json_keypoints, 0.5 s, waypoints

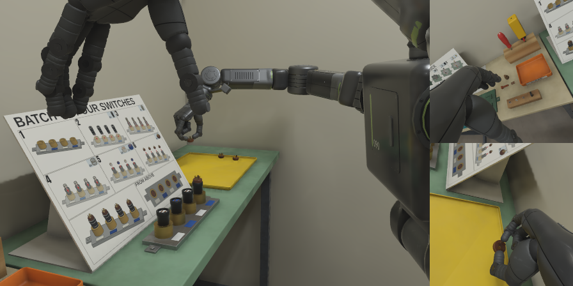R 559 -414 100, 0 -1 -100, 69 72 0, 8, tips 18 30 107, 18 62 108, 6 44 64, -10 41 57, -22 41 52. L 439 369 311, 0 0 -100, -100 0 0, 96, tips 15 12 123, 21 -106 124, 4 -106 125, -13 -107 122, -28 -104 102. Base. Camera 325 672 343, 13 -97 -22, -99 -13 -2
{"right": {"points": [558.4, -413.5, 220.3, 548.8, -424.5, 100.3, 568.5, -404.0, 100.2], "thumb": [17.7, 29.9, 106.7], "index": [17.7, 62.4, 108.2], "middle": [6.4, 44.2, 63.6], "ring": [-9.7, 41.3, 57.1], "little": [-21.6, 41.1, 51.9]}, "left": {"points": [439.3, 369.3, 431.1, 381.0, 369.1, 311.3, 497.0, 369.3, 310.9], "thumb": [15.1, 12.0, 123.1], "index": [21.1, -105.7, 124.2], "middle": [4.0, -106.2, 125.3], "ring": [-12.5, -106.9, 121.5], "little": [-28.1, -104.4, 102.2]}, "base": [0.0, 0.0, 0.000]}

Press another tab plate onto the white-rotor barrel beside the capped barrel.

{"right": {"points": [522.6, -297.7, 230.3, 514.8, -304.0, 110.3, 530.8, -292.0, 110.3], "thumb": [17.6, 35.8, 103.1], "index": [19.3, 53.9, 104.3], "middle": [6.4, 44.9, 62.4], "ring": [-10.7, 43.7, 55.3], "little": [-21.2, 40.9, 52.0]}, "left": {"points": [439.7, 369.5, 430.7, 381.3, 369.4, 310.9, 497.3, 369.4, 310.5]}, "base": [0.2, 0.2, 0.000]}
